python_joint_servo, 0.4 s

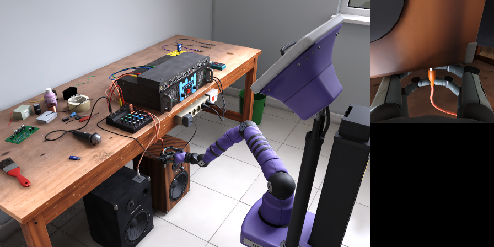R joints 46 76 39 89 127 48 81, 795 -107 431, 96 27 -2, -27 96 0, 3, tips 20 -10 129, 18 9 129, -18 9 129, -18 -10 129. Torso joints 63. Camera -245 1186 1613, 48 -71 -51, -83 -55 -1
arm.servo_j([0.795, 1.326, 0.678, 1.548, 2.212, 0.836, 1.416])
arm.gripper.move(0.003)
arm.move_thumb(0.020, -0.010, 0.129)
arm.move_index(0.018, 0.009, 0.129)
arm.move_middle(-0.018, 0.009, 0.129)
arm.move_ring(-0.018, -0.010, 0.129)
torso.move(0.063)

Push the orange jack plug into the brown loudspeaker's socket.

arm.servo_j([0.799, 1.311, 0.680, 1.564, 2.220, 0.822, 1.418])
arm.gripper.move(0.000)
arm.move_thumb(0.018, 0.012, 0.112)
arm.move_index(0.018, -0.023, 0.099)
arm.move_middle(-0.018, -0.023, 0.099)
arm.move_ring(-0.018, 0.022, 0.099)
torso.move(0.062)
